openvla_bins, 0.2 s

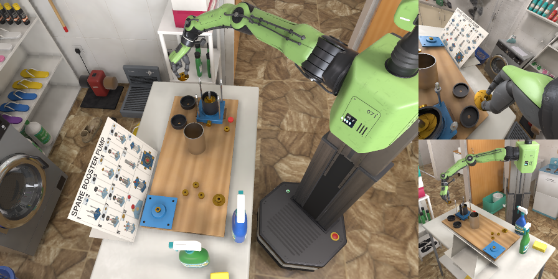R -123 -302 1314, 13 65 75, -92 37 -16, 8, tips 15 31 124, 15 64 125, 7 45 63, -10 43 56. Base. Camera 1169, -7 -54 -84

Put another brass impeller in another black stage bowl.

129 138 144 128 128 128 0 128 128 128 128 128 128 128 128 128 128 128 128 128 128 128
